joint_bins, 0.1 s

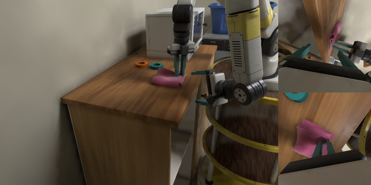R joints -14 49 54 106 -51 61 143, 399 237 941, 1 1 -100, -77 -64 -2, 17. L joints 62 36 -25 138 60 81 -98, 299 317 918, 70 -63 -34, 26 -23 94, 110. Camera 163 1135 1306, 40 -80 -45, -90 -42 -5

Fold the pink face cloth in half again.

127 129 128 125 129 130 127 24 128 128 128 128 128 128 128 255
